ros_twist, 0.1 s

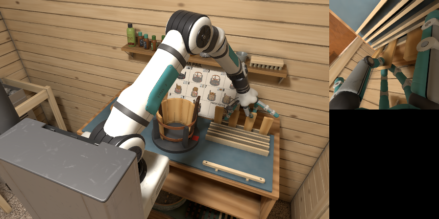R 655 -336 163, 16 -41 -90, 98 0 18, 13, tips 0 -12 147, 112 -37 130, 9 13 146, -9 13 147, -113 -36 129. Base. Camera -260 -273 819, 73 31 -61, 38 -92 -1

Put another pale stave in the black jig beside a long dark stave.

twist: {linear: {x: 0.000, y: 0.001, z: 0.167}, angular: {x: 0.00, y: 0.00, z: 0.00}}
gripper: {position: 0.006}
thumb: {thumb_x: 0.000, thumb_y: 0.091, thumb_z: -0.106}
index: {index_x: -0.024, index_y: 0.012, index_z: 0.034}
middle: {middle_x: -0.046, middle_y: -0.077, middle_z: -0.084}
ring: {ring_x: 0.054, ring_y: -0.072, ring_z: -0.085}
little: {little_x: 0.012, little_y: 0.000, little_z: 0.012}
cmd_vel: {linear: {x: 0.000, y: 0.000}, angular: {z: 0.00}}
